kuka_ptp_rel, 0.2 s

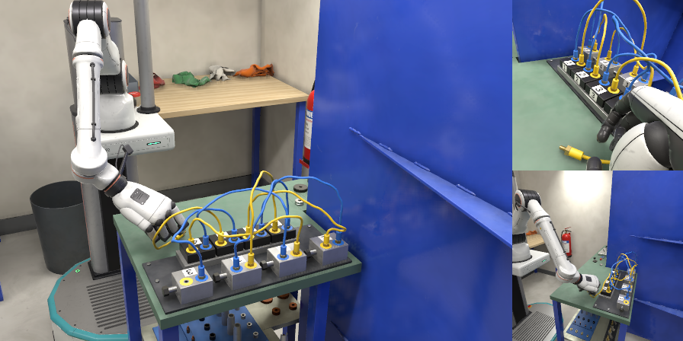R joints 17 45 100 -99 -58 100, 618 25 43, -23 35 -91, 81 58 2, 12, tips 25 43 155, 25 91 156, 9 61 105, -14 57 94, -31 56 84. Torso joints 590. Base. Camera 1834 -303 787, -82 40 -41, 43 90 2

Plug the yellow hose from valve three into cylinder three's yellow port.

PTP_REL {A1 -0.07, A2 0.19, A3 0.03, A4 0.17, A5 0.16, A6 -0.29}
GRIP(10.3)
SET_thumb({thumb_x -1.1, thumb_y 1.9, thumb_z 0.0})
SET_index({index_x 0.1, index_y -2.1, index_z 0.2})
